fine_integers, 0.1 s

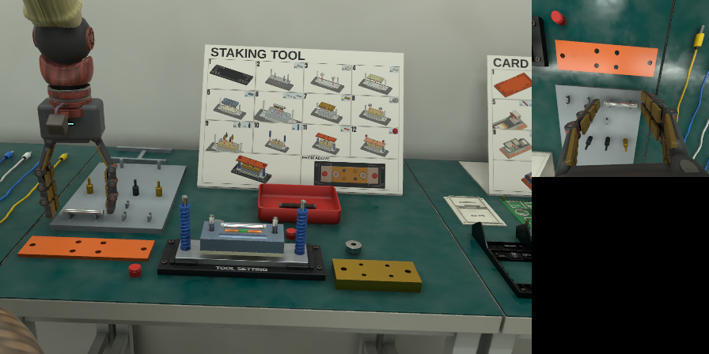R 619 154 841, 0 0 -100, -34 94 0, 83. Camera -103 -321 1246, 90 20 -39, 23 -97 4
61869,15449,84094,-5444,30925,38,8301

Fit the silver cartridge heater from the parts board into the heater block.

61836,15408,84053,-5444,30930,32,6506
